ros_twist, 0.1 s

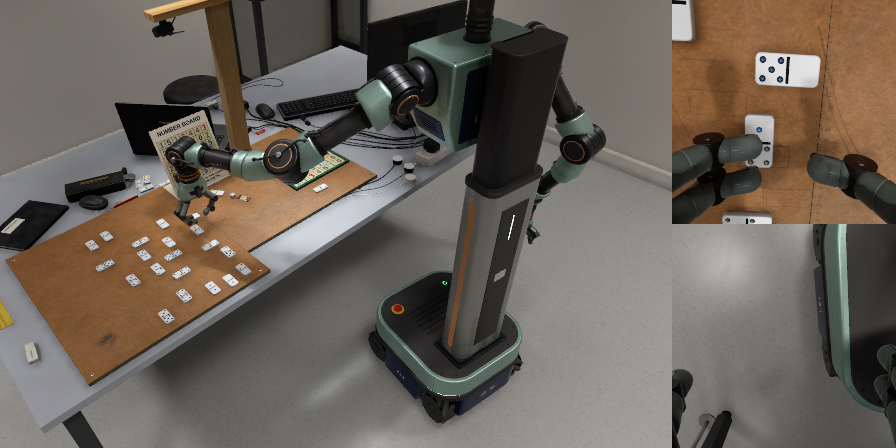R 2 -309 447, 0 0 -100, 9 100 0, 126, tips 0 -75 146, 12 74 147, -12 74 147. L 417 692 788, 0 -1 -100, 18 -98 1, 27, tips 0 23 129, 12 -21 131, -12 -21 131. Base. Camera -864 1012 1793, 65 -41 -64, -55 -83 -3

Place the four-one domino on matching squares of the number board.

right_twist: {linear: {x: 0.000, y: 0.000, z: 0.000}, angular: {x: 0.00, y: 0.00, z: 0.00}}
right_gripper: {position: 0.126}
right_thumb: {thumb_x: 0.000, thumb_y: 0.000, thumb_z: 0.000}
right_index: {index_x: 0.000, index_y: 0.000, index_z: 0.000}
right_middle: {middle_x: 0.000, middle_y: 0.000, middle_z: 0.000}
left_twist: {linear: {x: -0.022, y: 0.065, z: -0.001}, angular: {x: 0.00, y: 0.00, z: 0.00}}
left_gripper: {position: 0.027}
left_thumb: {thumb_x: 0.000, thumb_y: 0.000, thumb_z: 0.000}
left_index: {index_x: 0.000, index_y: 0.000, index_z: 0.000}
left_middle: {middle_x: 0.000, middle_y: 0.000, middle_z: 0.000}
cmd_vel: {linear: {x: 0.000, y: 0.000}, angular: {z: 0.00}}
